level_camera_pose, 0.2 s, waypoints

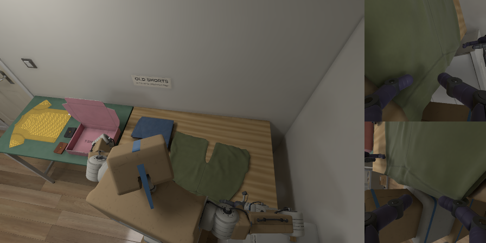R 190 1293 344, -75 56 35, 59 81 -5, 34, tips 0 -25 146, 0 25 147. L -132 1294 481, 85 50 -15, 40 -81 -43, 33, tips 0 25 146, 0 -24 147. Base. Camera 2144, -4 80 60, 100 5 0
R548823336425556535559581495034t500500500i500500500 L467824370585550485540419457033t500500500i500500500 B500500500

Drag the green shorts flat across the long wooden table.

R549821335425556535558581495039t500497500i500503500 L464822369585550485540419458040t500504500i500496500
